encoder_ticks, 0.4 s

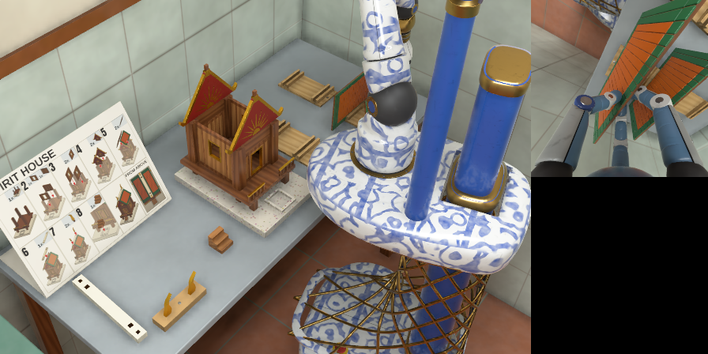R joints 43 31 -41 125 36 36 -93, 132 -360 168, 0 0 -100, 96 -29 0, 10, tips 0 -4 145, 13 11 148, -13 11 148. Torso joints 573. Base. Camera -162 1260 1408, 27 -65 -71, -92 -39 0
2542,2406,1581,3472,2454,2454,986,10,0,-4,145,13,11,148,-13,11,148,573,0,0,2048

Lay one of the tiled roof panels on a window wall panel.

2285,2223,1429,3514,2254,2550,1244,0,0,16,131,5,-6,141,-5,-6,142,573,0,0,2048
